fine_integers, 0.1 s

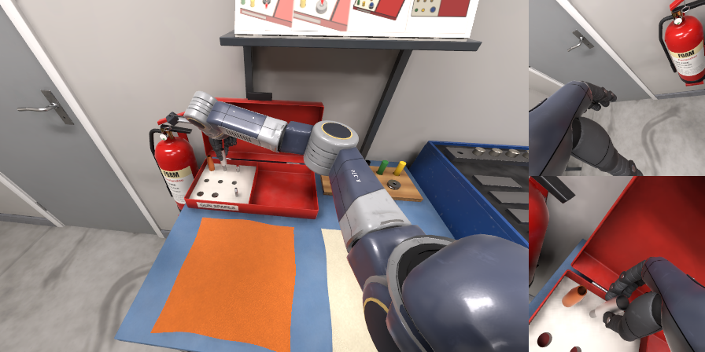R 680 -125 947, 0 0 -100, 86 -51 0, 13, tips 16 31 124, 25 58 126, 6 60 125, -10 43 56, -22 42 51. L 494 321 1177, 0 0 -100, -100 0 0, 96, tips 15 12 123, 21 -106 124, 4 -106 125, -13 -107 122, -28 -104 102. Base. Head -24 42. Camera 111 -33 1350, 68 -30 -67, -41 -91 0
67979,-12500,94702,-27241,-15608,4,1327,1574,3055,12411,2463,5803,12584,634,5960,12486,-981,4277,5596,-2184,4181,5078,49446,32097,117722,22195,-22190,-17,9600,1505,1199,12309,2109,-10566,12423,400,-10620,12530,-1254,-10690,12154,-2814,-10437,10222,0,0,0,-4177,7345

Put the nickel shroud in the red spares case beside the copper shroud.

67968,-12474,94230,-27212,-15602,38,26,1941,4557,12007,2273,4935,12285,597,5272,12189,-992,4300,5587,-2148,4183,5071,49450,32087,117724,22203,-22199,-31,9600,1505,1199,12309,2109,-10566,12423,400,-10620,12530,-1254,-10690,12154,-2814,-10437,10222,16,2,2,-4171,7348
